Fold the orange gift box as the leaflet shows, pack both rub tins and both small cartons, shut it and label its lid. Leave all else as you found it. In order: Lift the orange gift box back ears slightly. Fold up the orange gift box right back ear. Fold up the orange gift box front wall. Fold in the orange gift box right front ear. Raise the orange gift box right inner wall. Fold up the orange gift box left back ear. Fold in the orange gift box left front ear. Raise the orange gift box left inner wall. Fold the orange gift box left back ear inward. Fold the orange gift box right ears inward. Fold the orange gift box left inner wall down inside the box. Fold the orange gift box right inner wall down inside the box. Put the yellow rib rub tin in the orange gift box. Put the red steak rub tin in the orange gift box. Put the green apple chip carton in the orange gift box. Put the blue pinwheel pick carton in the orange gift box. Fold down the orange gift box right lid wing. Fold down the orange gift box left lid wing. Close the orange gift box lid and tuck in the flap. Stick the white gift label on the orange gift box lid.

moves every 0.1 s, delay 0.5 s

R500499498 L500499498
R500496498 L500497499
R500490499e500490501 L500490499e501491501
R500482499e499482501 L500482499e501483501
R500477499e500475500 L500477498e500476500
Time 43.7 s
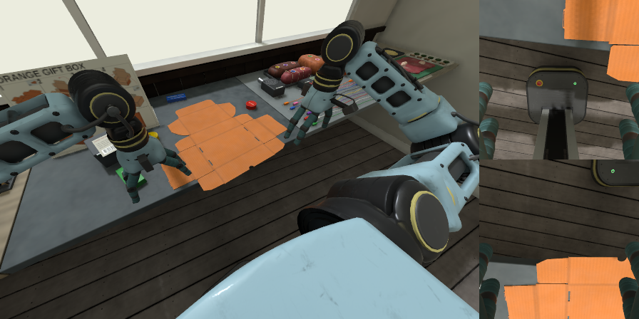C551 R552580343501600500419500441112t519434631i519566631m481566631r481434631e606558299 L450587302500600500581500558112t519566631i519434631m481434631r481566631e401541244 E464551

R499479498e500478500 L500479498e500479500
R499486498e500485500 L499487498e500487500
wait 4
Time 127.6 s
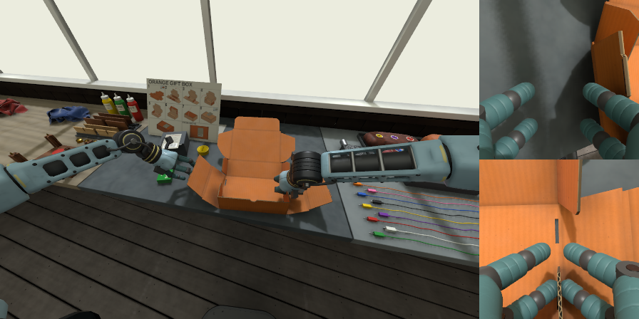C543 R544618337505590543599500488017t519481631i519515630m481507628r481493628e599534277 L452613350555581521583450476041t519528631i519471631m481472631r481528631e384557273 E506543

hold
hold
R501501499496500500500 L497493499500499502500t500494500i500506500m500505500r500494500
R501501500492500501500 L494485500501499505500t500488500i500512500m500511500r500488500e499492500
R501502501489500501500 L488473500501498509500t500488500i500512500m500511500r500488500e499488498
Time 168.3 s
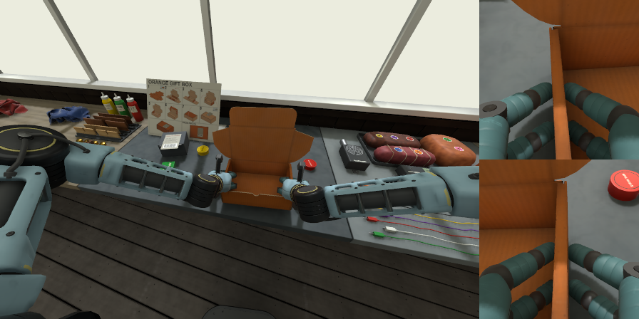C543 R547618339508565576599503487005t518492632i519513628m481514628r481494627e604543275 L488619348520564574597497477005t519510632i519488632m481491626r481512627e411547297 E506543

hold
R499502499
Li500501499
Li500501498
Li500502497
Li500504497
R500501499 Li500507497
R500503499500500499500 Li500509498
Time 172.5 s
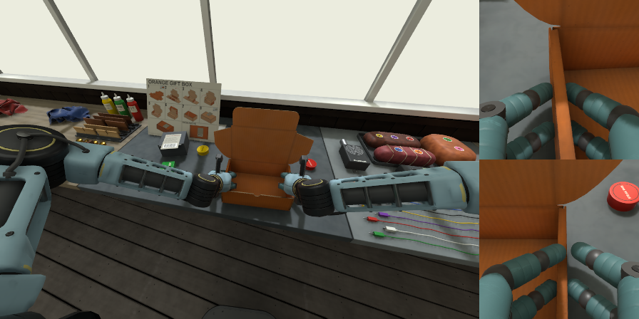C543 R547612340506564576599503489004t519498628i519518631m481513630r481492628e606540274 L488619348520565574597497477005t518510632i519488631m481491626r481511627e411547297 E506543

R501507499500507508500
R501508499
R500510499
R500511499
R500510499500500501500
R500511500
Rt498500502
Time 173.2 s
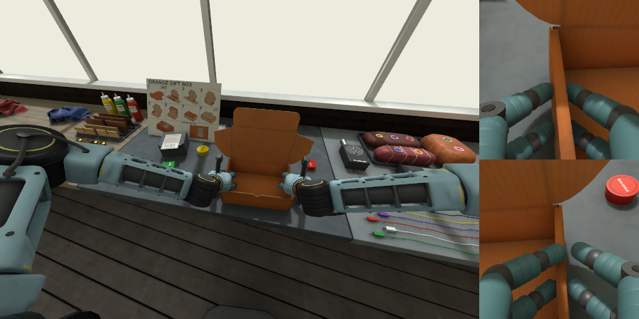C543 R548613341507565576598509483004t519498628i519518631m481513630r481493628e606541274 L488619349520564574597497477005t518510632i519488631m481491626r481511627e411547297 E506543

R501510500
R501510500t496499503
Rt494497503
hold
hold
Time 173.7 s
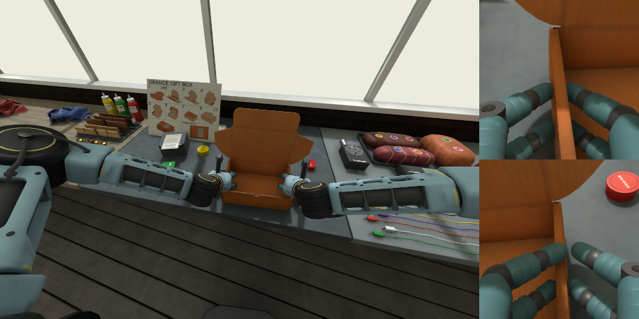C543 R548615341506564577598511483003t520499627i519518631m481514630r481493627e606543275 L488619349520564574597497477005t518510632i519488631m481491626r481511627e411547298 E506543

hold
hold
hold
hold
R501509499t500499500m500491497r500506497 Lt500497499i500501500m500508496r500494498
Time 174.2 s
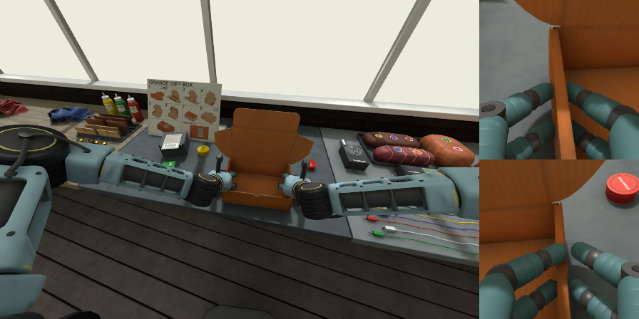C543 R548615341506563578598511483002t519500628i519518631m481514630r481493627e607544275 L488619349520564574597497477005t518510632i519488631m481491626r481511627e411547298 E506543

R501507499t500499500m500498500r500501500 L500499500t500499500i500501500m500501500r500499500
R501504498498500500500t500498500i500502500m500502500r500498500 Lt500502500i500498500m500498500r500502500
R501499497498500500500t499496501i500504500m500503500r500496500 L500495500t500504500i500497500m500497500r500504500
R502486495496501500500t499487502i500508500m500508500r500491501 L499482498498499500500t500511499i500491499m500491501r500509501
R504472493492502501500t499469503i500519500m500521501r500474503 L497467495495497500500t500523499i500481500m500474504r500525503
R509466491483505503500t499464502i500529500m500531501r500462502e506471485 L492461494486492500500t500528499i500470499m500464504r500535503
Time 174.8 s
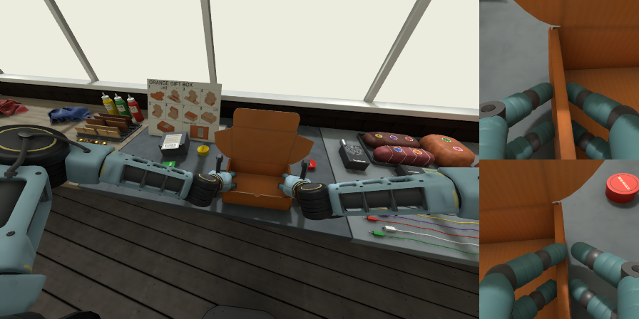C543 R548615341506563577598511483002t520500628i519518631m481515630r481493627e607544275 L488619349520564574597497477006t518510632i519488631m481490626r481512627e411547298 E506543

R514470489475508505500t499463501i500531500m500532501r500464502 L487464495478488500500t500528499i500471499m500466503r500533502
R518477490469510507500i500519499m500520499r500479500 L483471497471484499500i500480499m500480501r500518500
R522482491468513509500i500506499m500507499r500491500 L480476499469481498500m500494500r500505500
R527487492472517511500m500501499 L475481500470478496500i500496500
R534491492477523512500 L469485501474475494500r500499500e494493494
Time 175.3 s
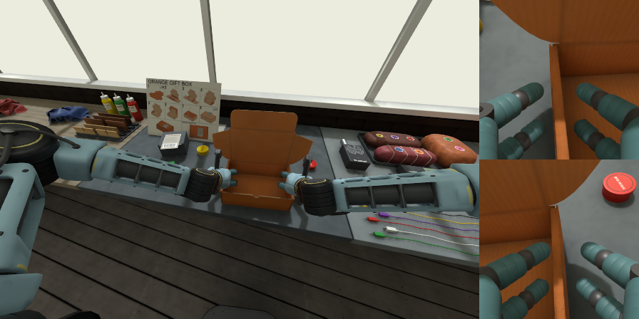C543 R548610339507567574598510482037t519478631i519531632m481529631r481477630e607541272 L487612348518567572598496479037t518528632i519475632m481474629r481528630e409544295 E506543

R541495491482528512500r500499500 L461490502478471493500
R545497492485531512500 L455495504482468492500
R546500494486533511500 L452499506484466492500
R545503499487534510500 L452501508486465492500
R540507509488535508500 L456503513486465493500
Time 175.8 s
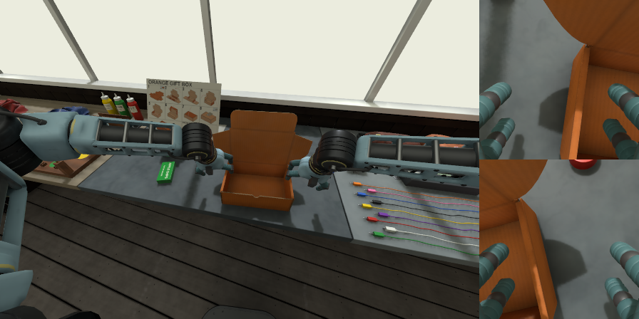C543 R557603335507591541592510461088t518448631i519552631m481552631r481449631e610533266 L479603347506589545599490506084t518550631i519450631m481450631r481550631e408535292 E506543

R534511520488535506500e489504517 L462505519487465494500
R529514529489536505500e480503528 L472507528488464496500
R526515533489535504500 L480509536489463498500
R522513530491530503500 L485511541490463499500
R517511523494523502500 L488511541491464499500
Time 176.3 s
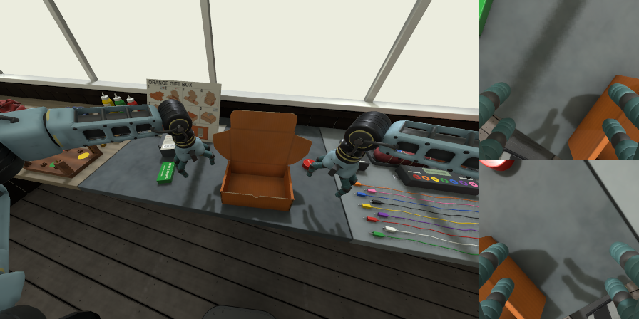C543 R575603332504598518564511424087t518448631i519552631m481552631r481449631e616537261 L461601349502597523585486552084t518550631i519450631m481450631r481550631e401537289 E506543

R510507513497514501500 L491509535493469499500
R504503505499507500500 L492507527495476500500
L495504516497485500500
hold
hold
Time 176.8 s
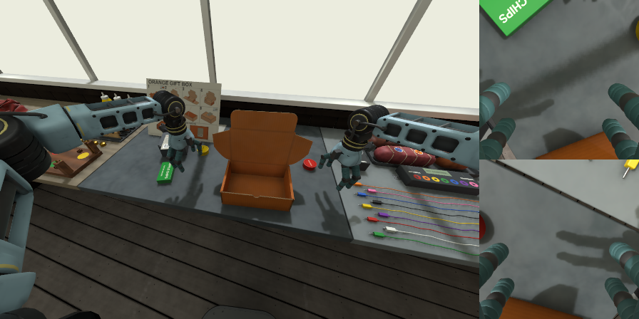C543 R587608343501600500520500402087t518448631i519552631m481552631r481449631e609539269 L450605361500600506547495588084t518550631i519450631m481450631r481550631e407540293 E506543

L500499500
hold
hold
hold
B503500500
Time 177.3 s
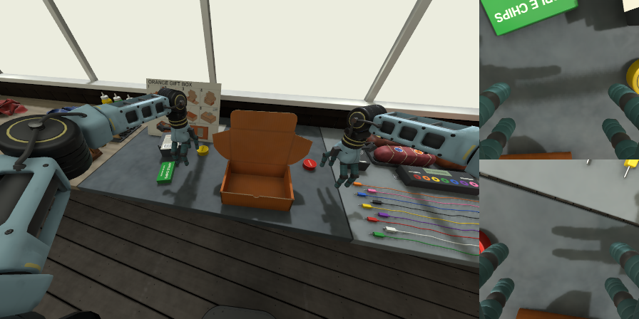C543 R588609346500600498511498401087t518448631i519552631m481552631r481449631e606540273 L448607371500600499521501598084t518550631i519450631m481450631r481550631e419544300 E506543

B511500500
L500500499 B524500500
R500501502 B535500500
B543500499
B546500499
B545500499
B539500500
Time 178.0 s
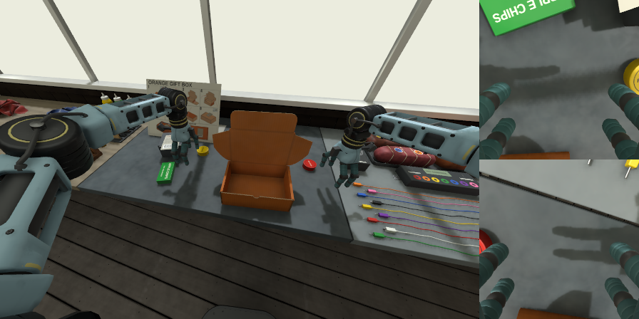C543 R588609346500600499511499401087t518448631i519552631m481552631r481449631e606541274 L448607371500600499521501598084t518550631i519450631m481450631r481550631e419544301 E506543

B529500500
B517500500
hold
hold
hold
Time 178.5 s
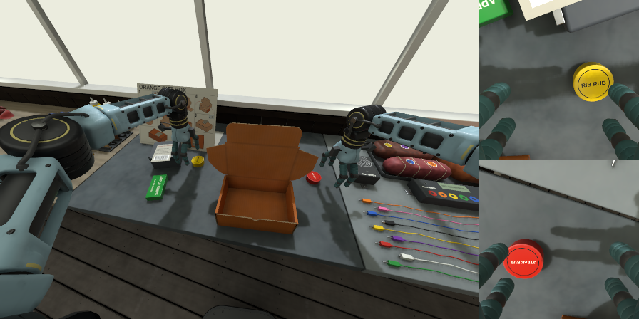C543 R588610345500600498512498401087t518448631i519552631m481552631r481449631e606540274 L448608370500600499521501598084t518550631i519450631m481450631r481550631e419544301 E506543

hold
hold
hold
hold
hold
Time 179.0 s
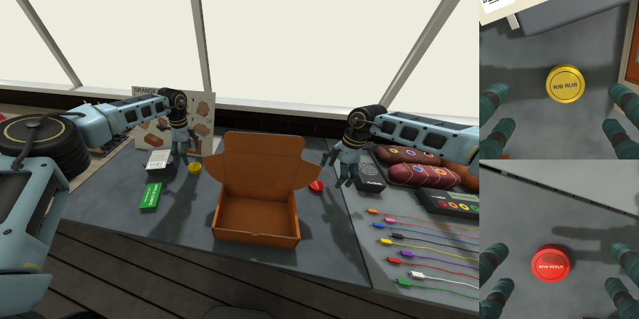C543 R588609345500600499511498401087t518448631i519552631m481552631r481449631e606540273 L448607370500600499521501598084t518550631i519450631m481450631r481550631e419544300 E506543

R489506500501499500500t500505500i500496500m500495500r500504500 L503509500t500495500i500505500m500504500r500496500
R479515503i500495500 L506519502501499500500m500505500
R470522505501498500500t500505500m500495500r500504500 L509528505t500495500i500505500r500496500
R470525505502498500500t500505500i500495500m500495500r500504500 L509531505501498500500t500495500i500505500m500505500r500496500
R478530503t500505500i500495500m500495500r500504500 L506534503t500495500i500505500m500505500r500495500
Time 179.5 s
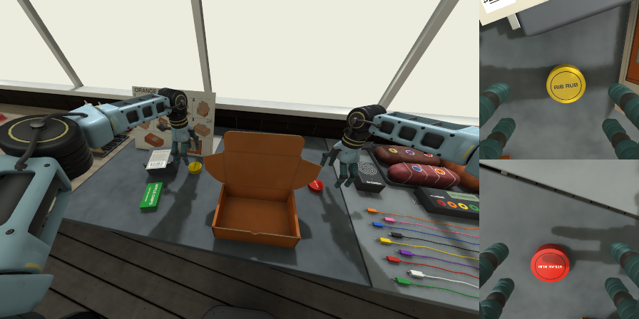C543 R588610346500600498512498401087t518448631i519552631m481552631r481449631e606540273 L448607371500600499521501598084t518550631i519450631m481450631r481550631e419544300 E506543

R488534500t500505500i500495500m500495500r500504500 L503536501t500495500i500505500m500505500
R495533499t500505500i500495500m500495500r500504500 L501534499t500495500i500505500m500505500r500495500
R499527499t500505500i500495500m500495500r500504500 L501528499t500495500i500505500m500505500r500495500
R500518499t500505500i500495500m500495500r500504500 L500519498t500495500i500505500m500505500r500495500
R500512498t500505500i500495500m500495500r500505500 L500512498t500495500i500505500m500505500r500495500
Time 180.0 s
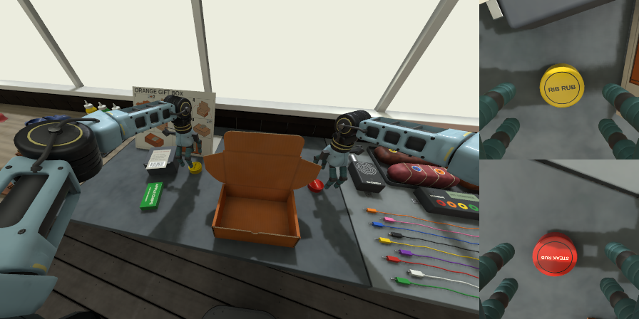C543 R581615347500600499513499401076t518454631i519547631m481546631r481453631e603542276 L450615372500600499520501598073t518544631i519455631m481455631r481546631e422548301 E506543

Rt500505500i500495500m500495500 L499506498t500495500i500505500m500505500r500495500
Rt500505500i500495500m500495500r500505500 Lt500495500i500505500m500505500r500495500
Rt500505500i500495500m500495500r500505500 Lt500495500i500505500m500505500r500495500
R500500499t500505500i500495500m500495500r500505500 Lt500495500i500505500m500505500r500495500
Rt500505500i500495500m500495500r500505500 Lt500495500i500505500m500505500r500495500
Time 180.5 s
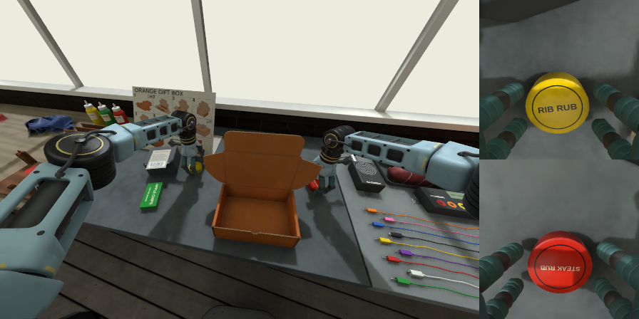C543 R578628348500600500514500401060t518463631i519539631m481539631r481459631e601548279 L451628373500600500519500598057t518536631i519463631m481463631r481538631e425555302 E506543

Rt500505500i500495500m500495500r500505500 Lt500499500i500505500m500505500r500495500
Rt500499500i500500499m500495500r500505500 Lt500501500i500499500m500500499r500495500
R499498499t500499500i500501500m500501500r500505500 L500498498t500498500i500502500m500502500r500498500
R499492499m500501500r500505500 L500492498t500493498i500508498m500508498r500492498
R500483499r500506500 L500483498t500489497i500516496m500516496r500487496
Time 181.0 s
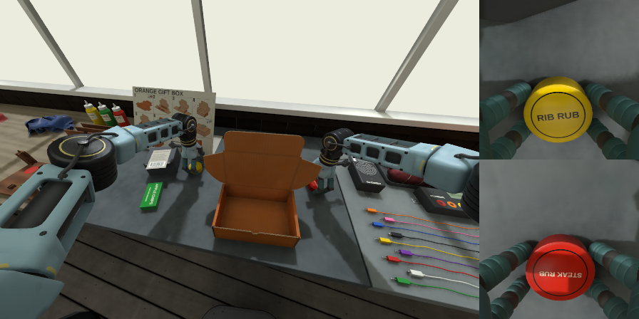C543 R578629348500600500514500401047t518470631i519533631m481532631r481465631e601548279 L451629373500600500519500598044t518529631i519469631m481469631r481532631e425555303 E506543

R500469499r500506500 L500469498t500488497i500519495m500519495r500483495
R500460498t500503499i500495499m500495499r500504499 L500460498
R500466498t500508498i500488498m500488498r500510497 L499466498i500517496r500485496
Rt500511497i500482496m500482496r500516495 L500480498
Rt500511498i500482496r500516495 Lm500517496
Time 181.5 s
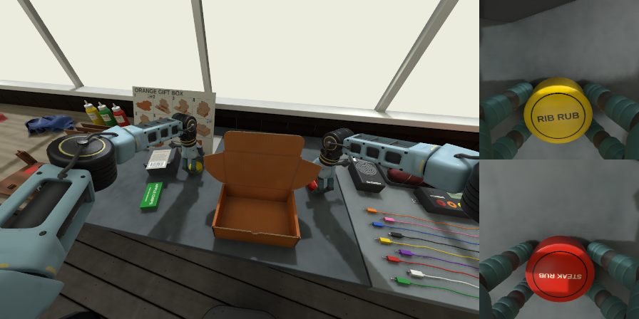C543 R578629348500600500514500401046t518470631i519532631m481530631r481471631e601548279 L451629373500600500519500598041t519528631i519470631m481470631r481528631e425555302 E506543

R500498500t500510498i500483496 L500498499
hold
hold
hold
R499499498
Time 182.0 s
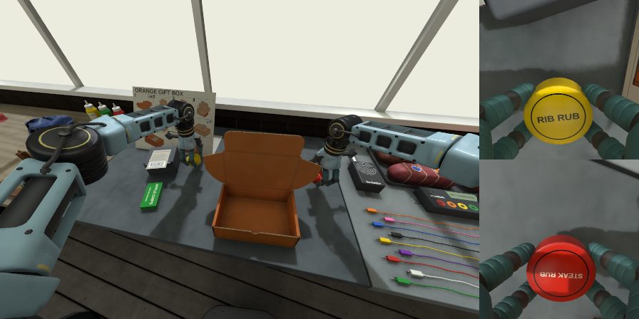C543 R578617348500600501514501401042t519473630i519531631m481528631r481475631e602543277 L451617373500600500519500598038t519527630i519472631m481472631r481527631e423549302 E506543

R499499498 L499499497
hold
hold
hold
hold
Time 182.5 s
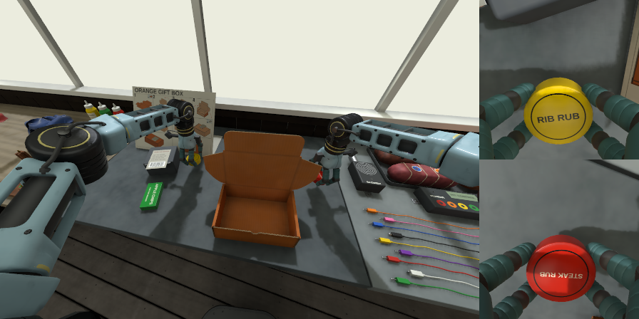C543 R578617348500600500514500401042t519473630i519531631m481528631r481476631e602543277 L451617373500600500519500598038t519527630i519472631m481472631r481527631e423549302 E506543

R501493490500501500500 L499494490
R503486479500502500500e512489487 L499489481
R506476464500503500500 L498481466500499500500
R507469451500504500500 L497475455
R505468443499505501500 L496473448e460478476
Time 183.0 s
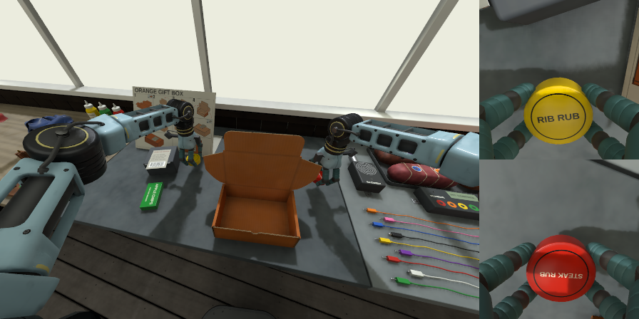C543 R578617348500600500514500401042t519473630i519531631m481528631r481476631e602543277 L451617372500600500519500598038t519527630i519472631m481472631r481527631e423549302 E506543

R501471439499505500500 L497474446
R495478437499505500500 L498478446499499500500
R489483437499505500500 L500483446
R482487441499505500500 L501487446499499500500
R474490449498505500500e509498480 L502490446
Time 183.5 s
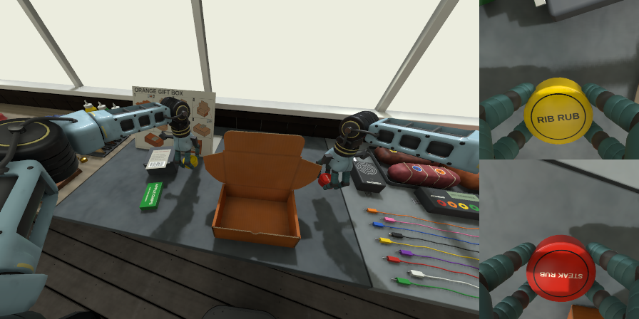C543 R580608334500600501510501400042t519473630i519531631m481528631r481476631e612537266 L450610360500600501518499598038t519527630i519472631m481472631r481527631e410542295 E506543

R464493464498505500500 L502491447499499500500
R455495479498505500500 L504492449
R445498495499506500500 L507494454499499499500
R439499506499506500500 L511495460
R435501513500506501500e459480549 L518496469499499500500e500494498
